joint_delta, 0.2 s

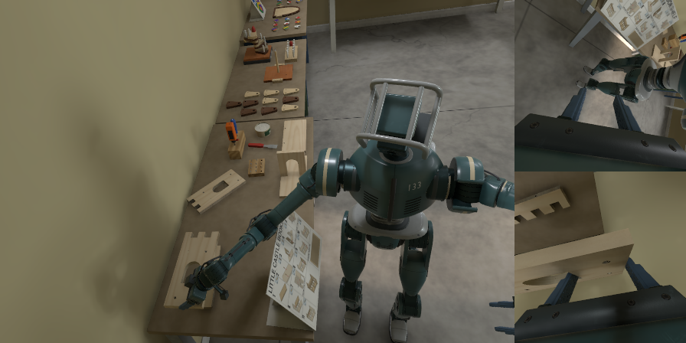R joints 39 43 -3 74 -3 -94 58, 509 -645 274, 14 -69 -71, 98 19 0, 84. L joints 109 64 -109 89 136 -94 -43, 413 289 349, -32 -53 -79, -84 -23 50, 50. Torso joints 495. Base. Camera 957 -40 1386, -66 -33 -68, -29 94 -17

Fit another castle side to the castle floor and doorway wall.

R503501496500497495496490 L500501500501500500500500 B500501495
